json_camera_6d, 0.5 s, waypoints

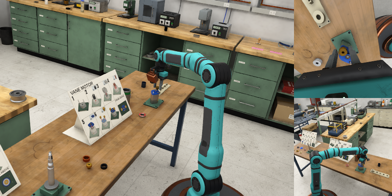R 72 -76 2014, -11 89 44, 79 35 -51, 35. Camera 924, 11 -89 -44
{"arm": {"position": [0.072, -0.076, 2.014], "rotation": [0.606, -0.296, 0.738, 0.788, 0.347, -0.508], "gripper": 0.035}}

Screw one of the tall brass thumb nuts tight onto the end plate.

{"arm": {"position": [0.072, -0.076, 2.014], "rotation": [-0.175, -0.454, 0.873, 0.978, 0.018, 0.206], "gripper": 0.000}}
